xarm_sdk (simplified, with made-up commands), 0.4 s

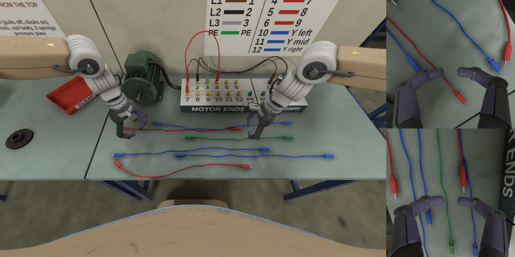R 413 -217 49, 2 20 -98, 99 -12 0, 22, tips 0 -20 130, 0 19 131. L 404 213 48, -13 -17 -98, -77 63 0, 22, tips 0 20 130, 0 -19 131. Base. Head 0 57. Camera 92 0 562, 54 0 -84, 0 -100 0
right.set_servo_cartesian([412.9, -217.1, 49.0, -180.0, -11.9, 83.1])
right.set_gripper_position(151)
right.move_thumb(0.0, -19.6, 130.1)
right.move_index(0.0, 19.4, 130.5)
left.set_servo_cartesian([403.8, 212.9, 47.7, -179.8, -12.2, -129.2])
left.set_gripper_position(149)
left.move_thumb(0.0, 19.6, 130.0)
left.move_index(0.0, -19.0, 130.5)
base.move(0.0, 0.0, 0.0)
head.move(0.0, 57.2)

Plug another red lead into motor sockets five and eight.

right.set_servo_cartesian([413.4, -218.2, 48.8, -179.8, -12.0, 83.1])
right.move_thumb(0.0, -20.1, 130.0)
right.move_index(0.0, 19.6, 130.6)
left.set_servo_cartesian([403.8, 211.9, 47.4, -179.9, -12.2, -129.2])
left.set_gripper_position(150)
left.move_thumb(0.0, 20.3, 129.9)
left.move_index(0.0, -19.5, 130.5)
base.move(-40.2, 15.3, 0.1)
